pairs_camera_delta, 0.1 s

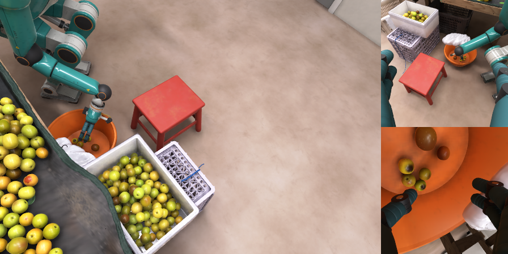R -491 31 1198, -49 76 42, 11 53 -84, 73, tips 0 -46 146, 12 44 147, -12 44 147. L -80 -601 911, -40 92 2, -91 -40 14, 126, tips 0 75 145, 12 -74 147, -12 -74 147. Camera 1241, 14 -49 -86

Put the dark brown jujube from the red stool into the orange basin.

R: position x=+15 y=-5 z=-8 rotation rx=-3.9 ry=+7.9 rz=+2.7 grip=+7 thumb thumb_x=+0 thumb_y=-4 thumb_z=+0 index index_x=+0 index_y=+3 index_z=+0 middle middle_x=+0 middle_y=+4 middle_z=+0 | L: position x=+0 y=+0 z=+0
